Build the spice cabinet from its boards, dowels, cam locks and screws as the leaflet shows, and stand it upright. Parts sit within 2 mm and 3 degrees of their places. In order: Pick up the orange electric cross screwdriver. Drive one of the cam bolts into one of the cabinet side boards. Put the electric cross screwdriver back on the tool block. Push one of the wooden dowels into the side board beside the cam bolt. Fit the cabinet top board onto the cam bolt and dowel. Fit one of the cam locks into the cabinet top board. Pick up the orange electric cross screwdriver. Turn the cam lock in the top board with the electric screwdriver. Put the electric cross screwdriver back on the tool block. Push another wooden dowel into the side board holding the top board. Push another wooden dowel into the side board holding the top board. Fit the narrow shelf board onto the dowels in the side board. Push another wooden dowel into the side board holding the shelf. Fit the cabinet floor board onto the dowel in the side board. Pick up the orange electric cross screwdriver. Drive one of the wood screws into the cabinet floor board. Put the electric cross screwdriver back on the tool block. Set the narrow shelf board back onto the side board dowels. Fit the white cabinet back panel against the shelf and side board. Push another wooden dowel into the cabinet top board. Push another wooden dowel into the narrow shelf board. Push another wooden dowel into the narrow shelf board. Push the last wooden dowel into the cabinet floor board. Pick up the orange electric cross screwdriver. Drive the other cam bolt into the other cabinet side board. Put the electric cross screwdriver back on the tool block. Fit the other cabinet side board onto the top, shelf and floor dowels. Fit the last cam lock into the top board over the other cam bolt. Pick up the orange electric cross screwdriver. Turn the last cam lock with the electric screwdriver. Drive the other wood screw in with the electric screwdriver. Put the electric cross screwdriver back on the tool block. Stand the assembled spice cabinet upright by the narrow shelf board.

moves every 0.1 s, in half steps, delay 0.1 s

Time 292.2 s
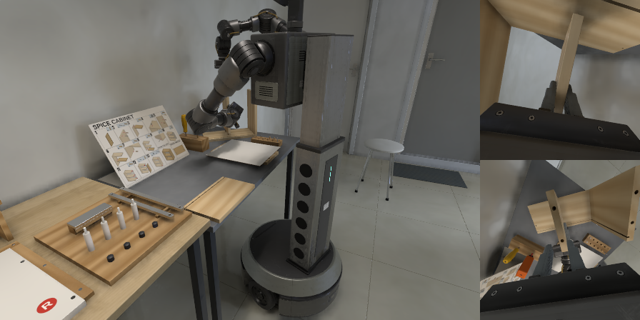C524 R479550649500600500596500527028e541470647 L480600649474535590404500473016e454578535

hold
L500498498
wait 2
L500504500
L500512500
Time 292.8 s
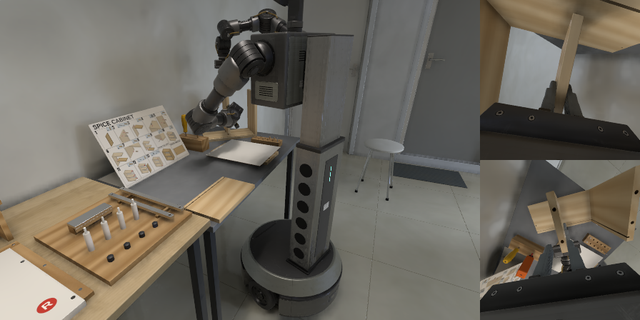C524 R479550649500600500596500527028e541470647 L480600648474534590404500473016e454578535

L500516500
L500514498
L500514500
hold
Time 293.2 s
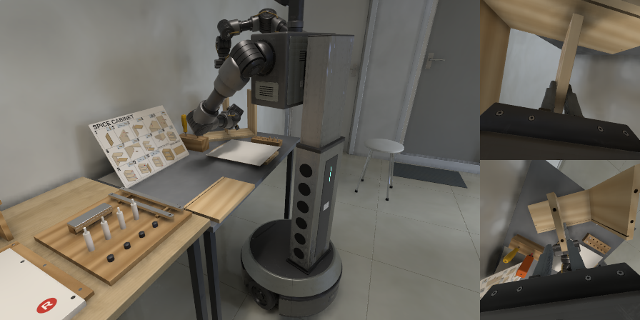C524 R479550648499600500596500527028e541470647 L480601648474533591404500473016e455579535

hold
hold
R500542502e494516506
R500582504500498498500
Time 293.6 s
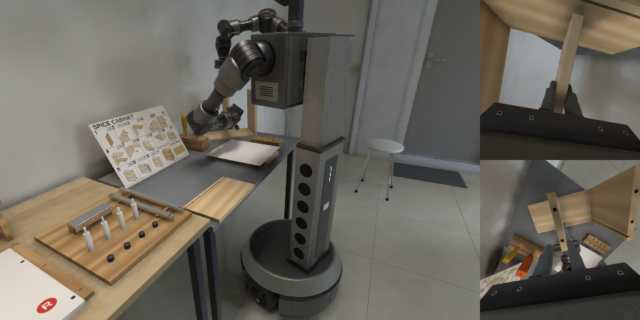C524 R479550648500600500596500527028e541470647 L480602648474533591404500473016e455579535

R502604504
R500604504
R502604504
R502598504
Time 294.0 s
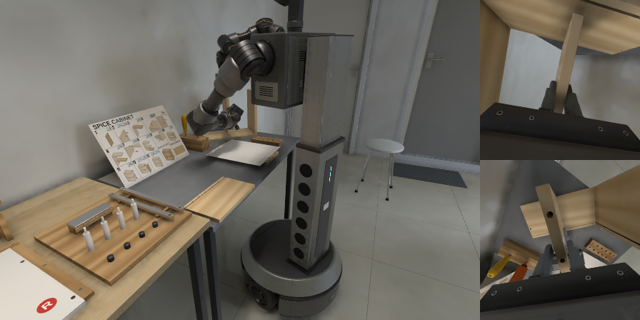C524 R479572649501600500596499528028e538480651 L480602648474533591404500473016e455579535

R500580502 L498516500
R498556502 L498522500
R498536502 L500526500
R502536500 L500524500
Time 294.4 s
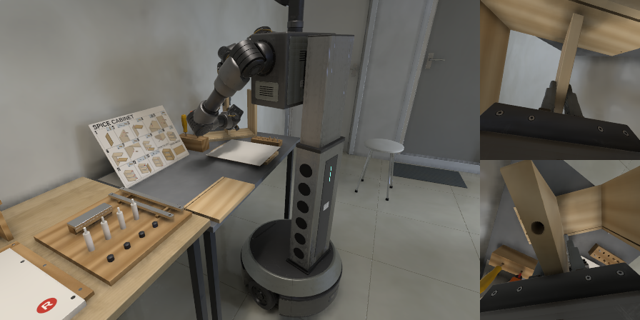C524 R479584649500600501596500528028e536491653 L480603648474533591404500473016e455579534

R502542500 L500526502
R502546500 L500528502e502502500
R502550500 L500530502
R502554500 L500530502
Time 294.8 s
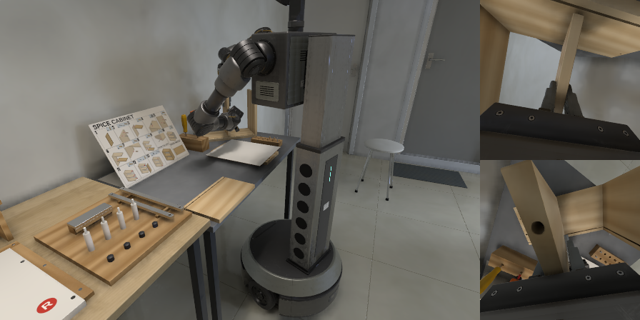C524 R479586649499600501596501528028e536492653 L480604648474533591404500473016e455579534

L498530502
R495508508498500500500 L494506506500500500500
hold
R494506506500500500500
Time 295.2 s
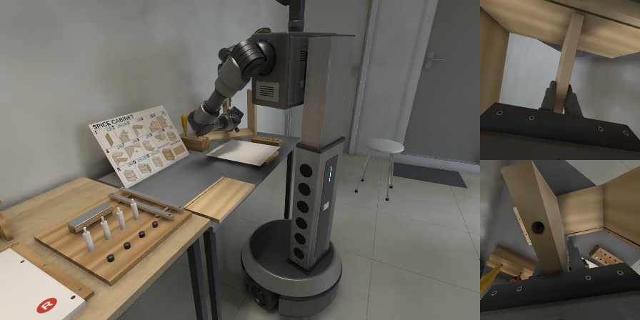C524 R479586650499600501596501528028e536493653 L480605648474533591404500473016e456579535

hold
hold
hold
R500504498500500498500
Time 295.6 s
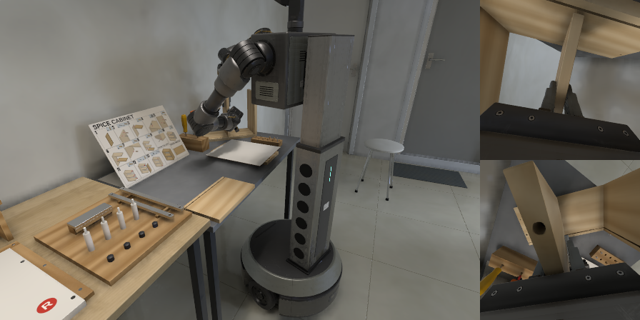C524 R478586650499600500596501528028e536492653 L479605649474533591404500473016e455579534

R504504496 L498508502
R502520494500502498500 L498514502
R502536496 L498524502498498500500
R502548498 L500532502
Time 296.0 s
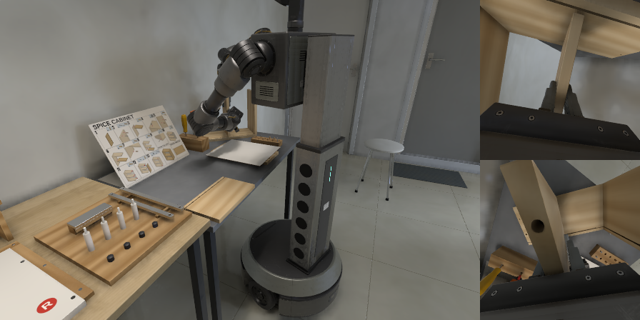C524 R479586649500600501596500527028e536493653 L479605649474532591404500473016e455579534

R500554500 L500538502
R500556500 L498540502
R493508509498500498500 L495508508500500500500
R493510511
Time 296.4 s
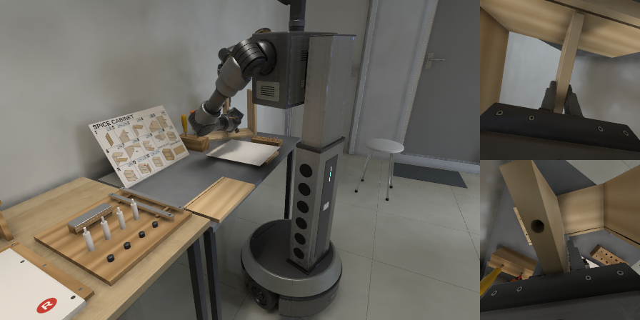C524 R479586649499600501596501527028e535493653 L479605648474530592404500473016e456580534

hold
R500510500500500500500
R500510500
R500508498
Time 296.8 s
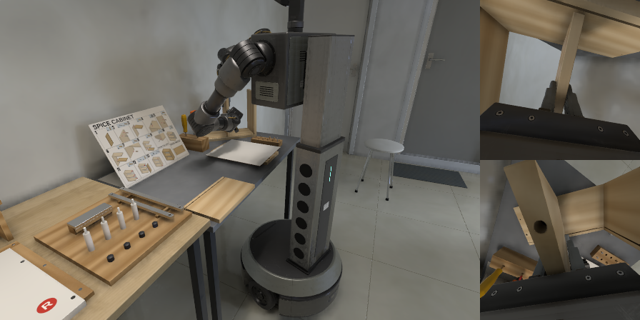C524 R478586650499600500596501527028e536493653 L479605649474531592404500473016e456580534

R506506494
R509510491 L498510500
R507526491 L500520498494498498500
R504542496500500498500 L502530496492498499500
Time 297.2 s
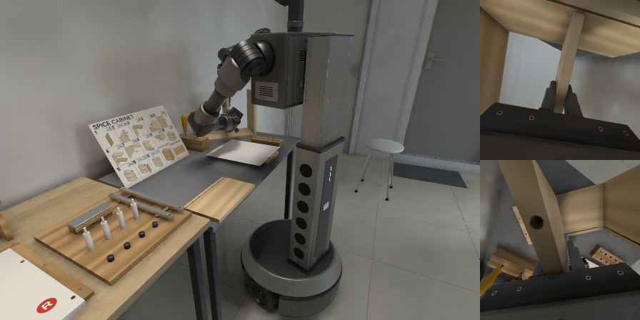C524 R479586650499600501596501527028e536493653 L479605649474531592404500473016e456580534

R502550496 L502538494
R502556498 L504546494
R495506508 L494506506500500500500
R493508509
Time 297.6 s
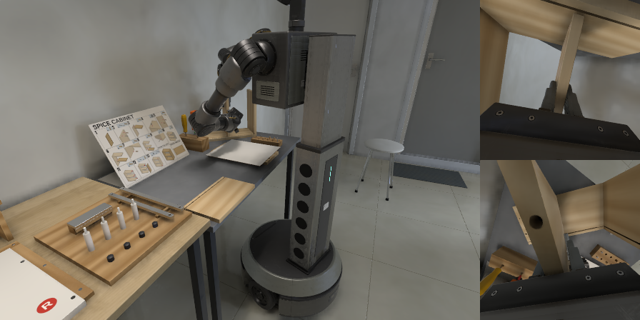C524 R479586649499600500596501527028e535494653 L479606649474531592404500473016e457580534

R495508508500500500500
hold
R494508506
hold
